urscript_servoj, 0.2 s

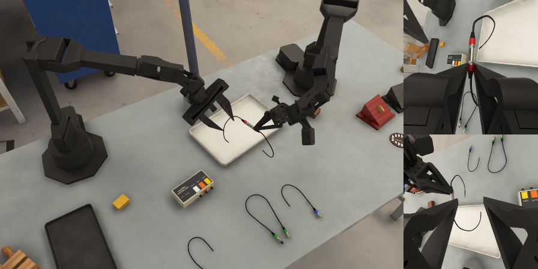R joints 69 3 101 -20 38 -109, 280 -25 205, 42 52 -74, 26 -86 -45, 38. L joints 40 10 104 56 59 25, 305 74 161, -25 -72 -64, -31 69 -65, 8. Camera 843 -341 938, -58 25 -77, 39 92 0
servoj([1.1957, 0.0446, 1.7568, -0.3421, 0.6602, -1.9030]) # right
rq_move(107) # right
servoj([0.7002, 0.1769, 1.8098, 0.9826, 1.0310, 0.4328]) # left
rq_move(222) # left

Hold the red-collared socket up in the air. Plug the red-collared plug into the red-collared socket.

servoj([1.1881, -0.0646, 1.8410, -0.3269, 0.6794, -1.9241]) # right
servoj([0.7619, 0.0727, 1.9175, 0.9189, 0.9660, 0.7706]) # left
rq_move(255) # left
